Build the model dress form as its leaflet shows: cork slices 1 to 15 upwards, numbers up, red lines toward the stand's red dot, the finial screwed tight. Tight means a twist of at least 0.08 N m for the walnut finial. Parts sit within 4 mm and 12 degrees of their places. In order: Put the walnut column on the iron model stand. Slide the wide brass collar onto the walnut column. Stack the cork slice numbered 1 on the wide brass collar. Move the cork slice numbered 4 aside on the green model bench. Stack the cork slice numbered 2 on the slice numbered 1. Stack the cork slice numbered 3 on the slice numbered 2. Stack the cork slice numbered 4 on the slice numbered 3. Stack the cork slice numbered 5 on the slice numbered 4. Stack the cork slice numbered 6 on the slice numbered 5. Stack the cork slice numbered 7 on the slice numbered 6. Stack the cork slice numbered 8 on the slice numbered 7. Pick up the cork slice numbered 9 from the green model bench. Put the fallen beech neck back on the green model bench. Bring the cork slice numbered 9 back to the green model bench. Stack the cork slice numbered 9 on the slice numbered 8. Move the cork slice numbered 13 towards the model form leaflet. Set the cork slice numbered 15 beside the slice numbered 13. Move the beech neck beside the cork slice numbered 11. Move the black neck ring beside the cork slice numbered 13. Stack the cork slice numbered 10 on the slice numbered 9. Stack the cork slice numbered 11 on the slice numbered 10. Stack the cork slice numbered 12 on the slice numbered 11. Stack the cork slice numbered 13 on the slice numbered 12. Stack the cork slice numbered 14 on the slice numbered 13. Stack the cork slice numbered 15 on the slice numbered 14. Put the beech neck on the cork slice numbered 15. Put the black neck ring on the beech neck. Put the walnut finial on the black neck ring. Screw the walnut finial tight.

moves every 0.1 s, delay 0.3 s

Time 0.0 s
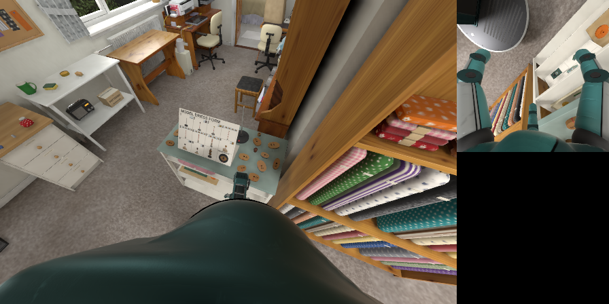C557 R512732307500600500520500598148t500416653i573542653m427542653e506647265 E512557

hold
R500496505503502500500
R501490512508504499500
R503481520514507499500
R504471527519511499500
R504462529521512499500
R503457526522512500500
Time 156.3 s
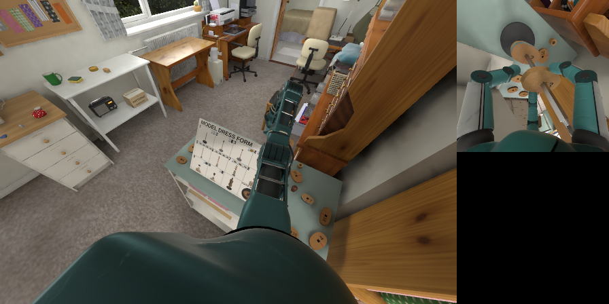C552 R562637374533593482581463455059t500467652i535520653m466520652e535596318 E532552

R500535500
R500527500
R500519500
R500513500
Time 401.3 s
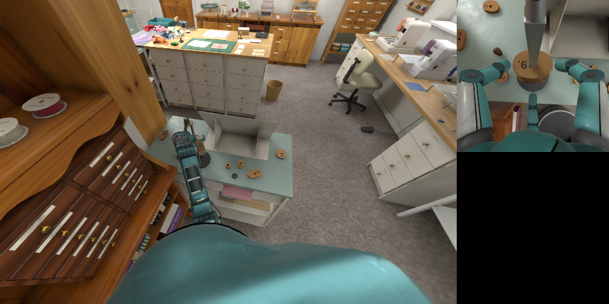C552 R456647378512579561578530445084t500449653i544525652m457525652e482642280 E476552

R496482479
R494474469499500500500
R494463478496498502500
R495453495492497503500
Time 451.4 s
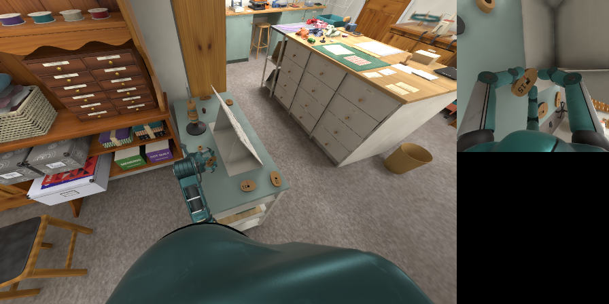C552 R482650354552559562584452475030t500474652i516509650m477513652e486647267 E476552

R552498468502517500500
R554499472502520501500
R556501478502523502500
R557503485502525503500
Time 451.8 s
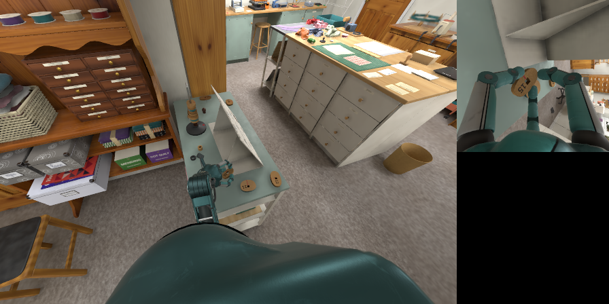C552 R503650338562557553578452460030t500474652i516509650m477513652e493650252 E476552

R559506492503526504500
R558508498504526505500
R547510502503521504500
R533510503502515503500
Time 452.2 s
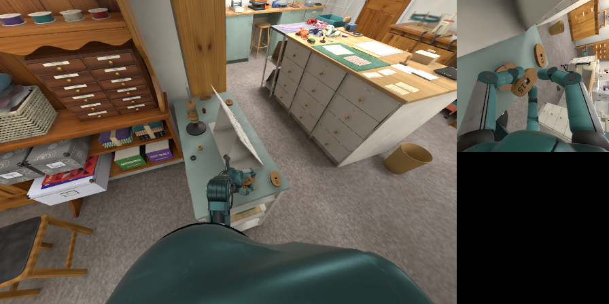C552 R527651329574559532562457435030t500474652i516509650m477513652e495651247 E476552

R517506502
R506502501501502500500
Rt500505498i501501500m506496498
Rt500503499i503502501m504497499
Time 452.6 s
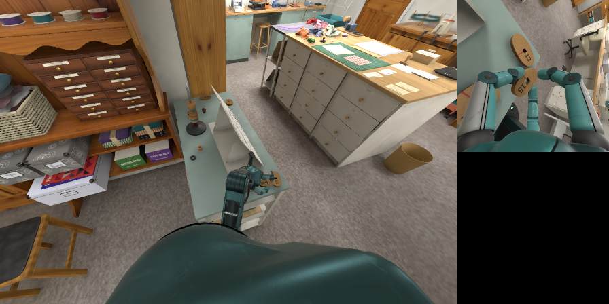C552 R545655329577563514545463419030t500474652i516509650m477513652e497650253 E476552

R500501500m504497499
R500508500
R500516500
R499519500
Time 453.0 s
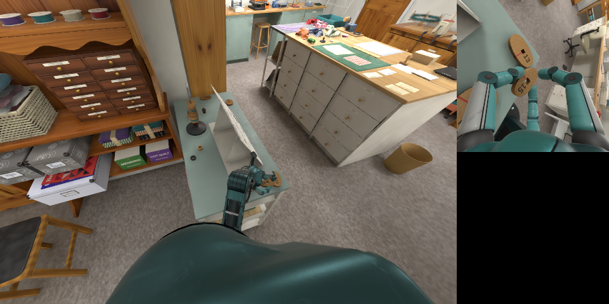C552 R546655329577562514544463418032t500474652i517510650m477514653e497650253 E476552

R499518500
R500515500
R500512500
R500508500
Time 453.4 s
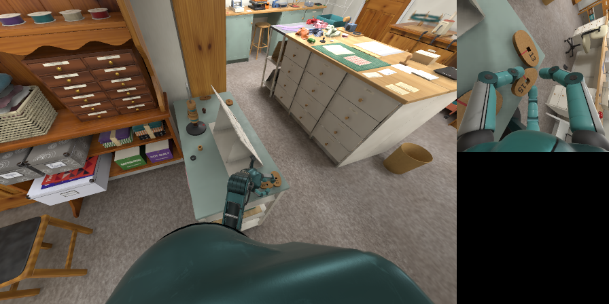C552 R545662329577562514544463418033t500474652i519511651m477514653e497650250 E476552

R500505500
hold
hold
hold
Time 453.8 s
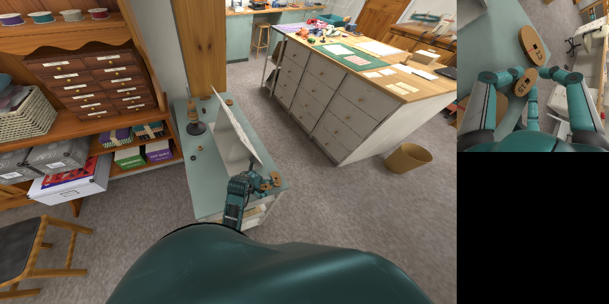C552 R545666329577562514544463418033t500474652i519511651m477514653e496651248 E476552

R500499500t500502499m502499499
R500498500t500501500m499500500
R500498500t500499500i501501500
Rt500498500i502501500m499501500
Rt500497500i503502500m498501500
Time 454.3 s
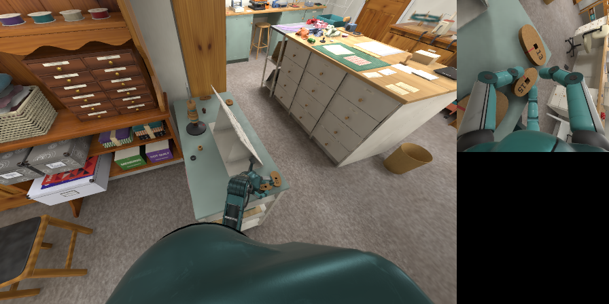C552 R545666329577562514544463418033t500474652i519511651m477513653e496651248 E476552

Rt500497500i503502500m498501500
Rt500497500i505503501m497501500
Ri505503501
R499498500t500497500i505503501m498501500
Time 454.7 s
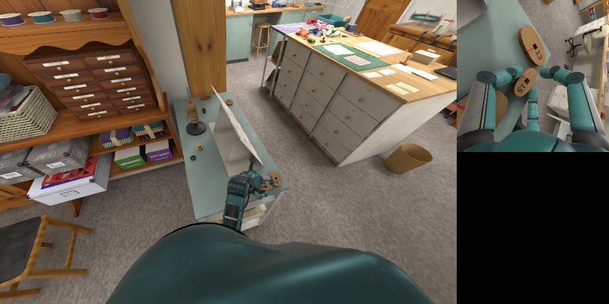C552 R545666329577562514544463418037t500471652i520512651m475515653e496651248 E476552

R498494500t500498500i504502501
R496488499
R494482499
R500473500502502500500t500501500i499499500m502499499
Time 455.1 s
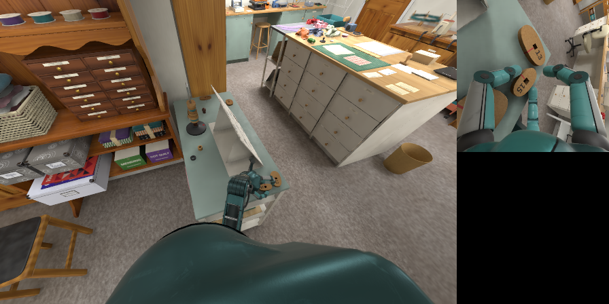C552 R545666329577562514544463418046t500468653i526515652m472516653e496651248 E476552

R514463503505505501500t500505499i495497499m507496498
R525455508507507502500t500502500i498499500m502499500
R528451515508508503500t500502500i498499500m502499500
R522450522508507503500t500505498i494497498m505497498
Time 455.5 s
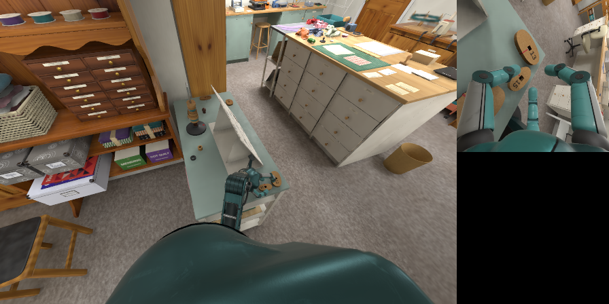C552 R544658329577562514544464418048t500467653i528516652m472516653e497650251 E476552

R514449526507506503500t500501500i500500501m499500500
R504450530507505503500i502501501m498501501
R494451533506504504500
R484454535505503506500
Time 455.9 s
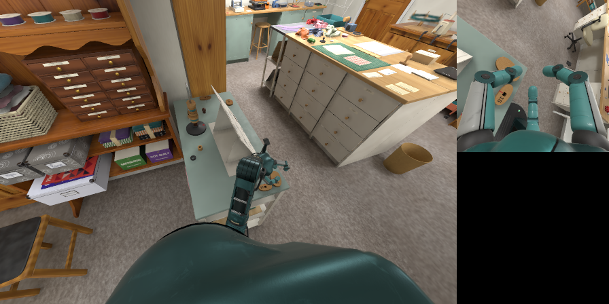C552 R554638334576564513536475410039t500471652i524514652m477514652e503646270 E476552

R477458536505502507500
R470462535504501507500
R464465533503499507500
R460468531503498507500
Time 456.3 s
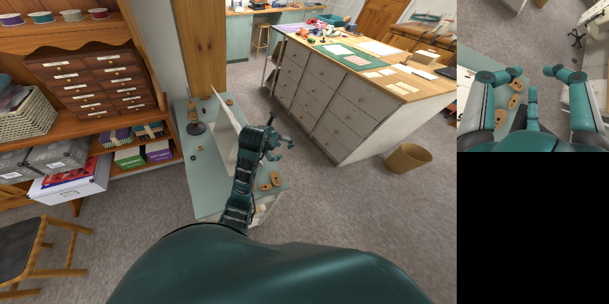C552 R552617348573567514532486406041t500471652i525514653m475514652e508634293 E476552

R457473529502498508500
R453477529500497508500
R450481528499495508500
R449487526499494508500
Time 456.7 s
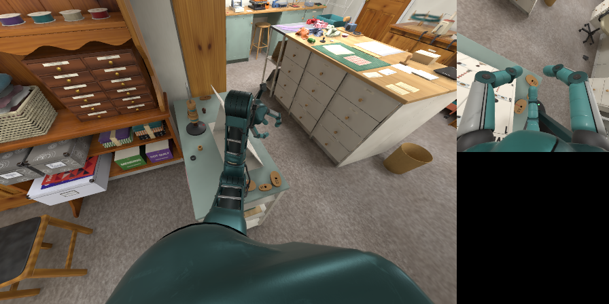C552 R538602363565574518533494406041t500471652i525515653m475514653e503619310 E476552

R448492525499494507500
R446498524497493507500
R446505523496492507500
R448514522496491508500
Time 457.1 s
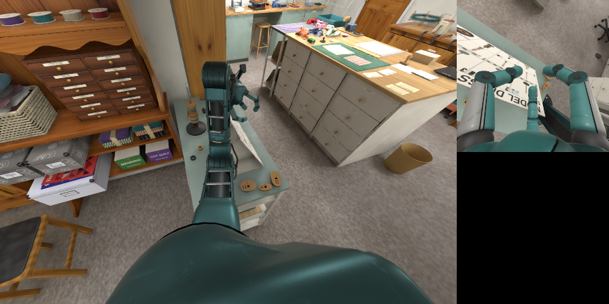C552 R516594375555581520539497408041t500471652i525515653m475514653e493606319 E476552

R450523520495491508500
R454530518495491508500
R458537515494491509500
R463544512494491509500
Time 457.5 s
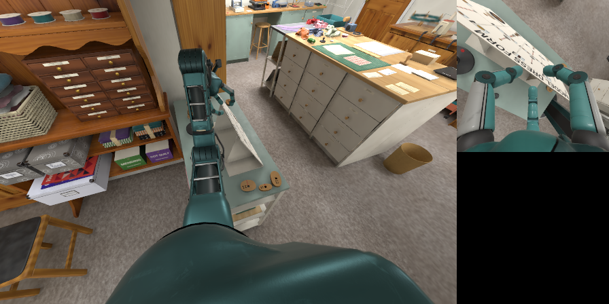C552 R493596385544588520549496413041t500471652i525515653m475514653e483600321 E476552

R468550509493493510500
R472553505493494511500
R477556501493495511500
R482558499494497512500
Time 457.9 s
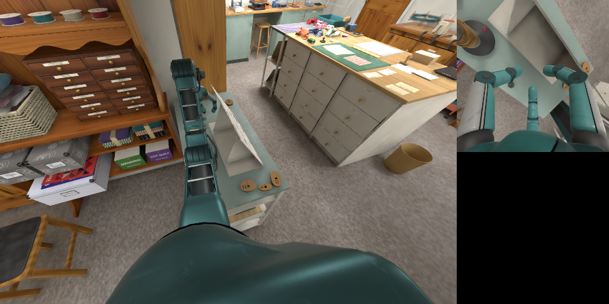C552 R474611391531594516560494420041t500471652i525515653m475514653e478600320 E476552

R487559496494498512500
R492553494494499511500
R496543494496501509500
R498530496498501507500
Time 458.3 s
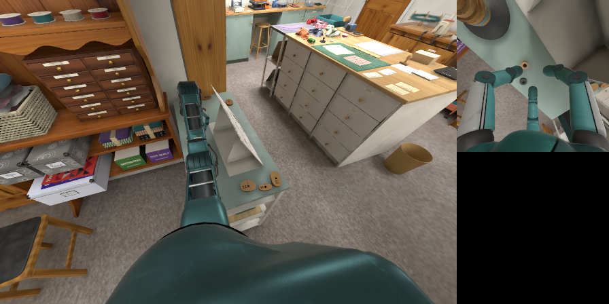C552 R463635392515599507566496425041t500471652i525515653m475514653e479606317 E476552

R499519497499501504500
R500510499499501502500
R501505499
R501501500
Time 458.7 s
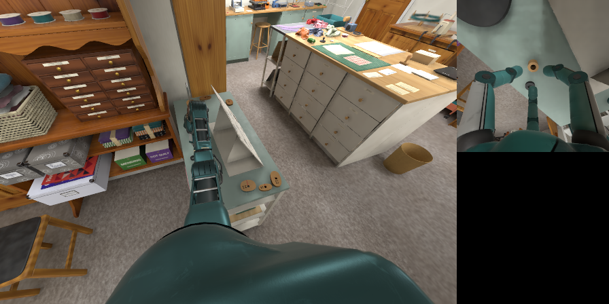C552 R460653390502600501566499425041t500471652i525515653m475514653e482613313 E476552

hold
hold
hold
R501508499
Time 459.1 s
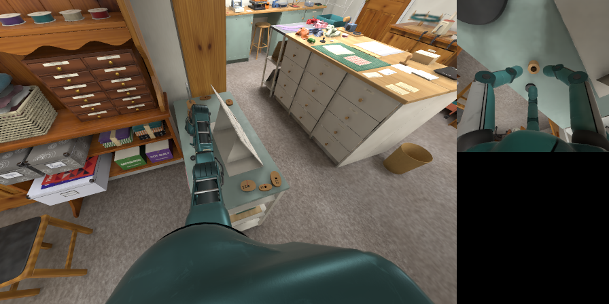C552 R460656389500600500565500424041t500471652i525515653m475514653e483614313 E476552

R502516498
R501520498
R500519499
R500516500
R500511500
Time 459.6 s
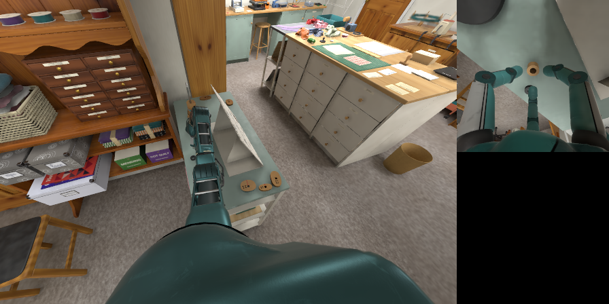C552 R460659389500600500565500424041t500471652i525515653m475514653e483615312 E476552

R500507500
R500504500
hold
hold
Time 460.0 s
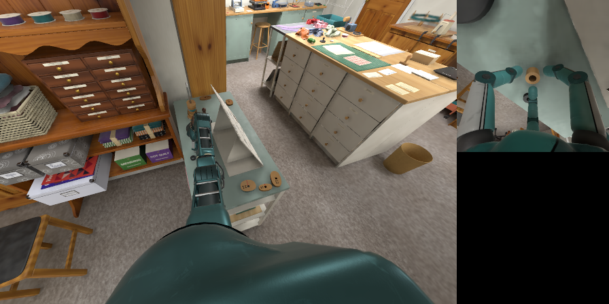C552 R460666389500600499565500424041t500471652i525515653m475514653e483617311 E476552

Rt500502500i497498500m503499500
Rt500504500i495497500m504497500
Rt500504500m505497500
Rt500504500i495497500m505497500
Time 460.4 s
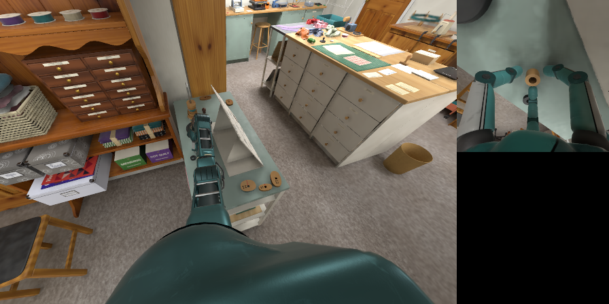C552 R460667389500600500565500424041t500471652i525515653m475514653e483617311 E476552

Rt500504500i495497500m505497500
Rt500504500i495497500m505497500
Rt500504500i495497500m505497500
Rt500505500i495497500m505497500
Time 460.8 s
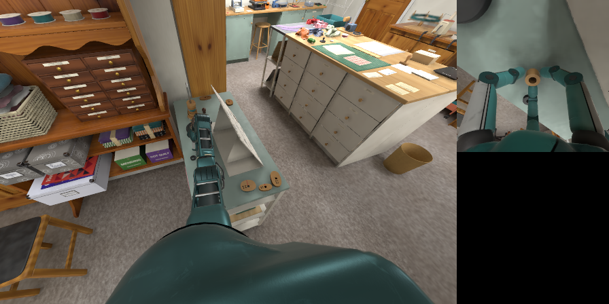C552 R460667389500600500565500424029t500476652i520511653m481511653e483617311 E476552

Rt500502499i496498498m504498498
Rt500505497i492495495m508495495
R500501500
Ri493496496m507496496
hold
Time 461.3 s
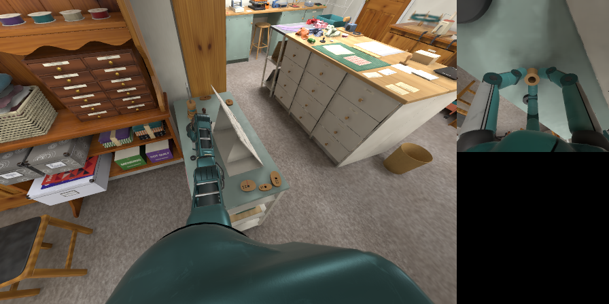C552 R460667389500600500565500424022t500479653i516509654m484509654e483617311 E476552

R500496500
R500491500
R500486500
R500483500
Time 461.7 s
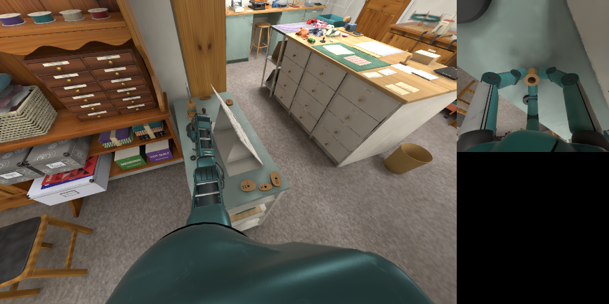C552 R460667389500600500565500424021t500479652i516509652m484509652e483617311 E476552

R500482500
R500483500
R500487500
R500492500
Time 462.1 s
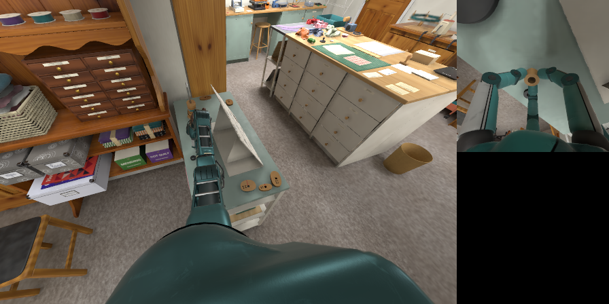C552 R460661389500600500565500424021t500479652i516509652m484509652e483616311 E476552

R500496500
R500498500
hold
hold
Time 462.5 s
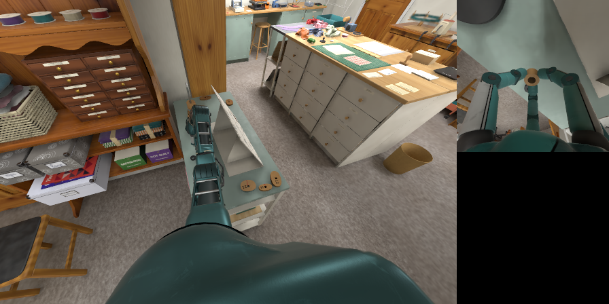C552 R460656389500600500565500424021t500479652i516509652m484509652e483615312 E476552

hold
R501488503500499501500
R503473507501498503500
R506457511502497504500
R508447512501496505500
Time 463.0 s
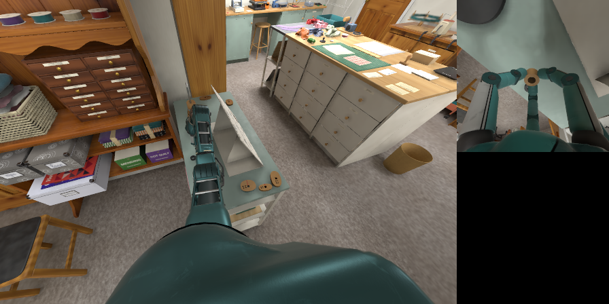C552 R460656389500600500565500424021t500479652i516509652m484509652e483615312 E476552

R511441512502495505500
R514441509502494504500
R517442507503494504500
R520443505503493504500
